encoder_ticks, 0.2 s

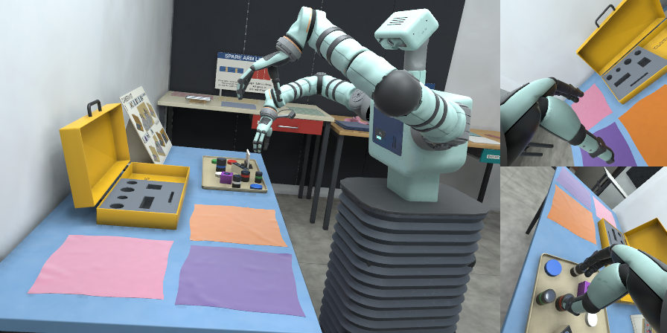R joints 44 95 -43 123 114 -50 -4, 427 -279 135, 0 0 -100, 59 81 0, 49, tips 13 9 105, 18 72 106, 4 70 105. L joints 100 60 -52 99 113 -118 98, 548 153 372, 0 0 -100, -100 0 0, 81, tips 13 10 103, 18 -89 104, 3 -90 105. Torso joints 221. Base. Camera 764 1168 488, -20 -94 -28, -98 17 11
2552,3129,1561,3444,3350,1483,2000,49,13,9,105,18,72,106,4,70,105,3191,2731,1456,3178,3339,709,3164,81,13,10,103,18,-89,104,3,-90,105,221,0,0,2048

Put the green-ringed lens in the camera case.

2520,3104,1572,3434,3328,1486,1982,46,13,10,105,19,72,106,4,69,105,3191,2731,1456,3178,3340,709,3165,81,13,10,103,18,-89,104,3,-90,105,221,0,0,2048
